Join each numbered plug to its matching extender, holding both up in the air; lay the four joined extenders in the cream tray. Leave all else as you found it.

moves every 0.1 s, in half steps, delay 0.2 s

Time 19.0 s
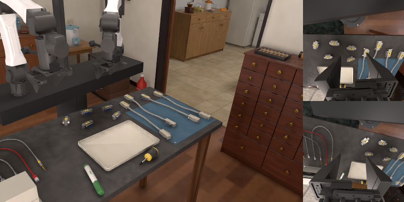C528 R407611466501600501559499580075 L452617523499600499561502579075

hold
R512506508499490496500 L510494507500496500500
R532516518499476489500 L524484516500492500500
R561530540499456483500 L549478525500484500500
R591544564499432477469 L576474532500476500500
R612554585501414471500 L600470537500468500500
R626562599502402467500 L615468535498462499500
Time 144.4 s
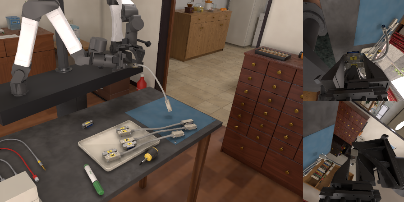C528 R485610542591520536499414551016 L487611543499587450581471449054

R515444471500504479500 L510508516505490497500
R517436464501508477500 L512518535516486496500
R513446479500504481500 L505508516507492498500
R503458497500498485500 L499492489494496500500
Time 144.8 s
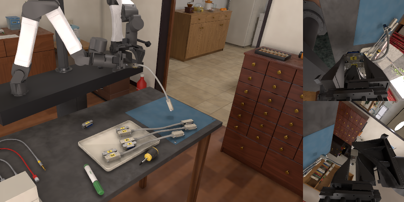C528 R486610540592519535499414550016 L488612544501587451582472450054

R502462501 L495488482491498501500
R501462502
hold
hold
R482502553502478501500 L466426406450522506500
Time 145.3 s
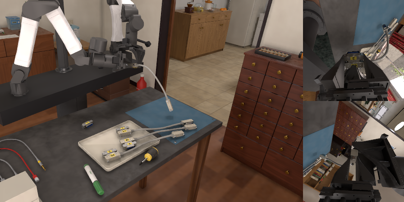C528 R486610540592519535499414550016 L488612544501587451582472450054

R458542604504460514500 L431360337410548512500
R427570641506440527500 L385284283374574516500
R399592672508424536500 L346216246345598520500
R397598680505428537500 L331196239337606521500
R401600681501436538500 L325190239334610522500
R404600676497440537500 L323188239334610524500
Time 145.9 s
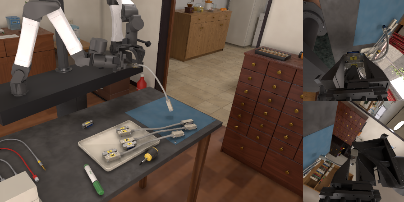C528 R486610542591519537498413549016 L487611543500587450582471450054

R500500500500500500500 L500500500500500500500
hold
hold
hold
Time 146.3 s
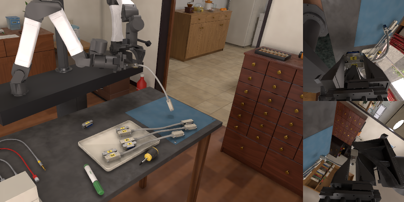C528 R486611543591518537498412548016 L487612544500588452581472449054

R494504505
hold
L496496486493500502500
L498498493498500501500
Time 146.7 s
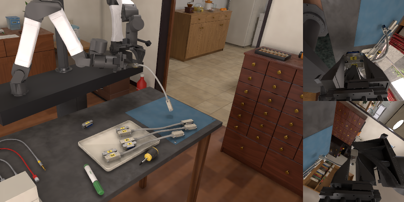C528 R486610542592517536498412548016 L488612546501589453582472449054

L499498498
L499498498498500499500
hold
hold
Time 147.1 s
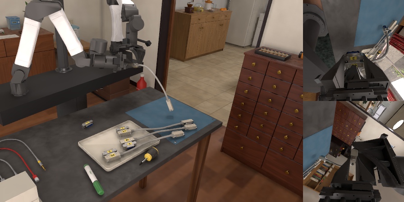C528 R486610542592517536498412547016 L488612546501589454582472449054

hold
R496502505499496502500
R499500502500498500500
R500500500500500500500
hold
hold
L499498498498500501512
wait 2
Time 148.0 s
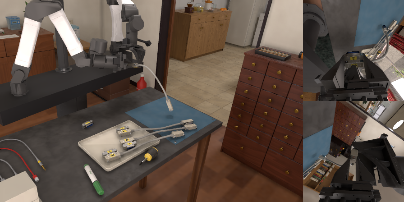C528 R486610542592517536498412547016 L488612546502589454582472449054

hold
L497496497
L496488499
R501484502 L495478503498502501500
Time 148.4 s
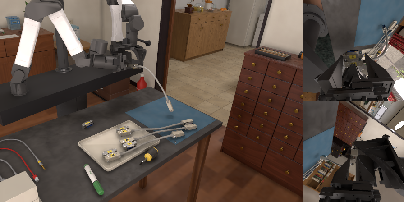C528 R486612542591520536500412548016 L488612546502589454582472449066

R499470502503496490500 L493466510497504503500
R496452501504494487500 L486448510491504508500
R485434493507488483500 L473414494476506516500
R474412482508482480500 L464378468455508524503
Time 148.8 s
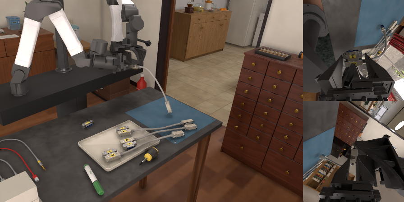C528 R486612542591520536500412548016 L488612547501589454582473449066

R457386455508478475500 L457342428429514526500
R445362433507476469500 L451322399410520529500
R437350414504476466500 L447336394410524529500
R428352407502476465500 L449364399417524525500
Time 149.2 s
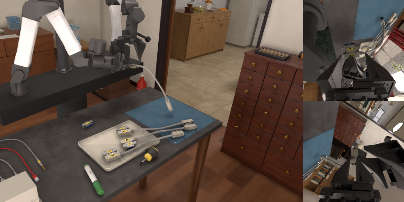C528 R483607538590518540497411546016 L485599544493580441582471451069

R432372408500480466500 L456406413439522521500
R439396419496486472500 L463446430
R457428443494490477500 L474478454481510509500
R471454466495494484500 L483502474494504505500
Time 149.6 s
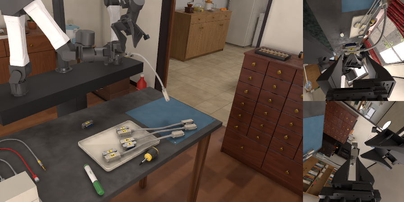C528 R477591524590506544485411543016 L479584533481557420581464454069

R481472486
L492518493
hold
hold
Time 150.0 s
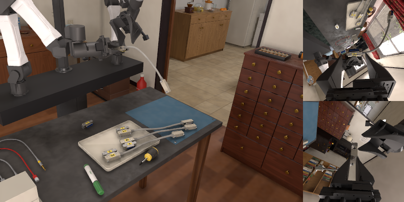C528 R473583515590500544479412543016 L477580528477550417580461455069

hold
L501512484499496502500
L504510474495492503500
L503516463493490502500
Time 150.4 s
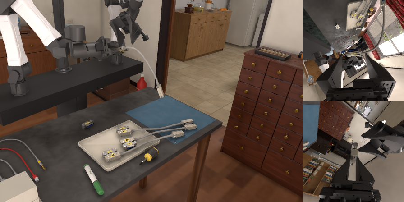C528 R473584516589501545479412543016 L477580528477550417580462455069

L498522458
L494530458
L490532464501496502500
L492530472
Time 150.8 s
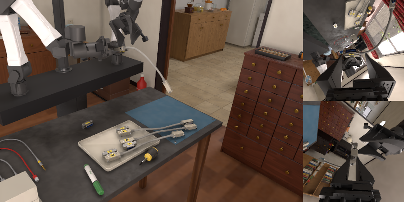C528 R473584516589501546479412542016 L476581524478548415581461457069

L491528481503498503500
R492476500
L496520493
hold
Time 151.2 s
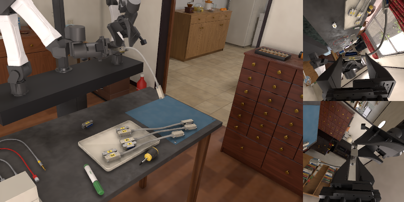C528 R473584516589501546479412543016 L475583521478548415582461457069

L497518495503498503460
L497518497504498501460
L497518497504498501460
L504512495502498501490
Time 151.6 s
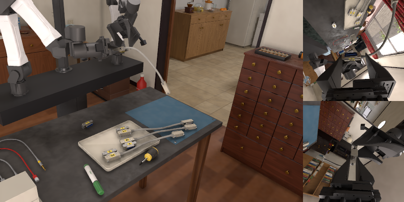C528 R473584515589501545480412543016 L475584520478548415582462457059

L503512497502498501490
L503512497502498501490
hold
hold
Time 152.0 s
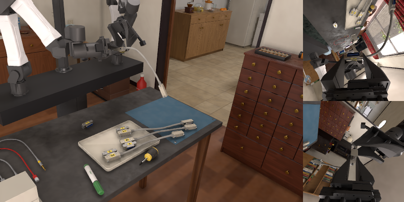C528 R473584515589501545480412543016 L474584520477548415582462457054

hold
hold
hold
hold
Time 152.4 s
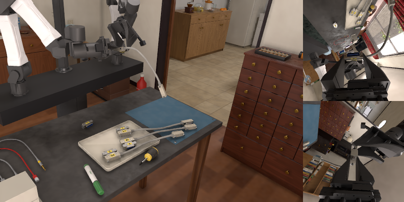C528 R473584515589501545480412543016 L474584520477548415582462457054

hold
hold
hold
hold
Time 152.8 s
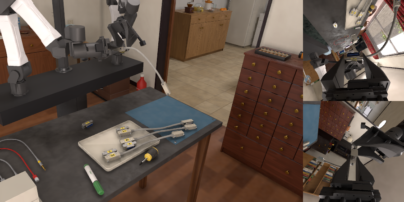C528 R473584515589501545480412543016 L474584520477548415582462457054

hold
hold
hold
hold
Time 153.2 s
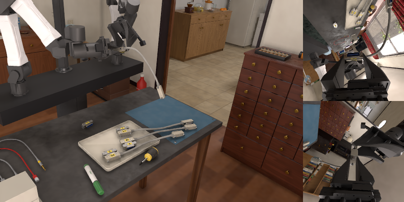C528 R473584515589501545480412543016 L474584520477548415582462457054

hold
hold
hold
hold
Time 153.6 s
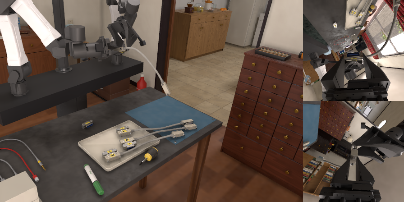C528 R473584515589501545480412543016 L474584520477548415582462457054

hold
hold
hold
hold
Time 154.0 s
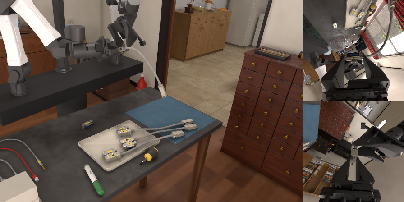C528 R473584515589501545480412543016 L474584520477548415582462457054

hold
hold
hold
hold
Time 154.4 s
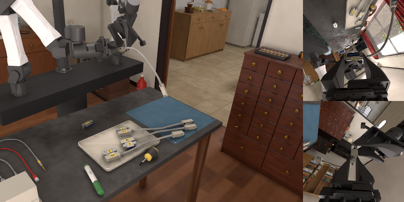C528 R473584515589501545480412543016 L474584520477548415582462457054

hold
hold
hold
hold
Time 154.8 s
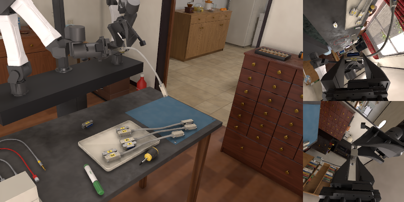C528 R473584515589501545480412543016 L474584520477548415582462457054

R484496552494478498500 L462438465471522499500
R474518597495460511500 L425366439440546496500
R458540629494448519500 L384306429414568493500
R446560657496438528500 L350254425394588491500
R442564662498436529500 L337236423386594488500
R441566660499438529500 L331228423383598487500
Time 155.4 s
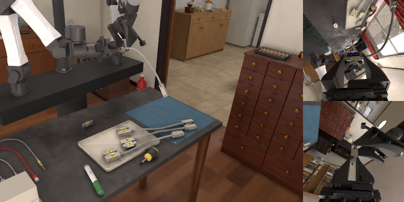C528 R473585517589503546480412543016 L474584520477548415582463457054

R440564655
R441558645499440525500 L337236423385594486500
R456536604500454515500 L374288426407574490500
R472512556499468504500 L417350435433550492500
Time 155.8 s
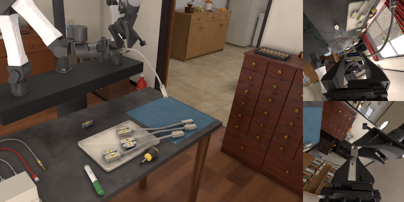C528 R473586519588505547482412544016 L474584521477548415583464457054

R488486513498484493500 L458414460462526495500
R501462477496498484500 L493472488489504496500
R505450462496506480500 L509500505501494496500
R507446456494510477500 L518516516509488497500
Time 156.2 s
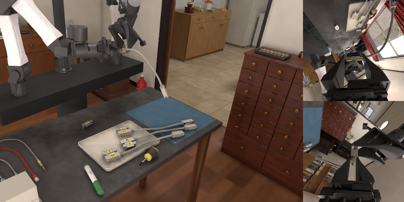C528 R474586518589505546482412544016 L474585521477549416582464456054

R504454472495506482500 L508502507503494497500
R501464490496500486500 L498484493494500498500
R499466496 L493480489492504498500
hold
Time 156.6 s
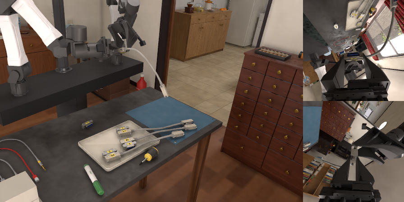C528 R474585516589504545481412544016 L475585521479550416583463457054

L495480488
hold
R502468494495500488513
hold
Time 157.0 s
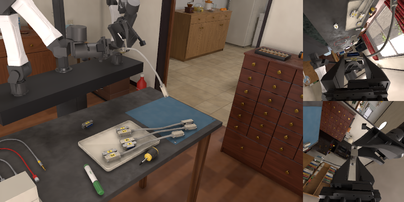C528 R473585516589503546481412544016 L474585521478549416582463457054

hold
L497478489
hold
R495478496497498491500
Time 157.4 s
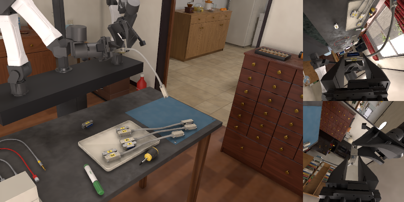C528 R473585516589503546481412544029 L474585521478550416582464457054

R487490496497496495500
R473500494498496499500 L503472482490498497500
R454508488499494504500 L514464475491490495500
R439514467500500506500 L532458451492476491500
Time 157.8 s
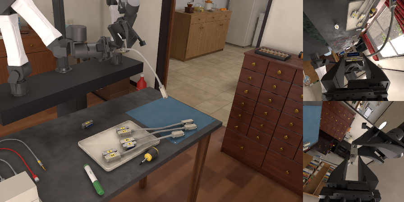C528 R473585515589503546481412544029 L474585521478550416583464457054

R428516440500508506500 L556454419493460489500
R434516402500520506500 L578456384498444487500
R443514372501534504500 L595470360502428486500
R453514347501544504500 L602482339502418486500
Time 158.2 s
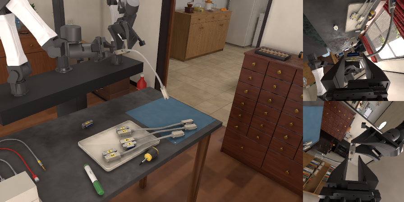C528 R468585512589503545481412544029 L476586519483552416585465460054

R457516332501550504500 L598492323495412484500
R464506317499554502500 L587508320489410482500
R473492301495558496500 L571524323483408480500
R475486302494558494500 L551546334477410478500
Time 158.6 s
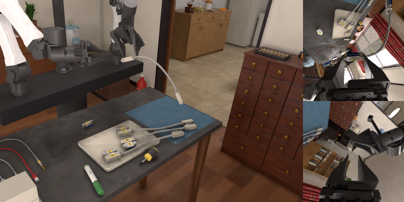C528 R461585487598503521493412547029 L487588497512559420592463486054

R476486311493556496500 L529566346475414478500
R481484337493546496500 L507590362474426482500
R485478372491536495500 L488612377476442489500
R489476413491524495500 L476622403478454497500
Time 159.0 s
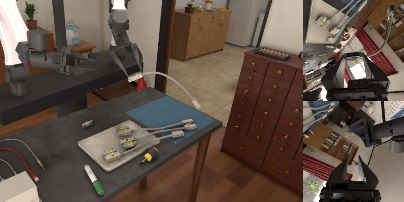C528 R457586462600504495506412547029 L492598476539557428589457514054

R496480446 L470618428479464506500
L447610446483474528500
R504486480 L412600454484484554500
L389584451483490570500
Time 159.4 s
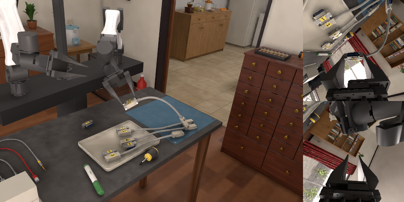C528 R454585447598504481513412546029 L486622461554556437584457533054

L377574450481496576500
L389576453483498568500
L411580456484500552500
L433584461487500536500
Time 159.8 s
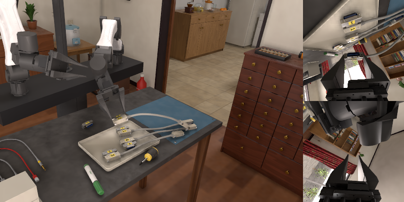C528 R454585447598504480513412546029 L476632456544562434590478539054

L446580465489500524500
L457576470491500516500
L462572480494502513500
L469560486495502509500
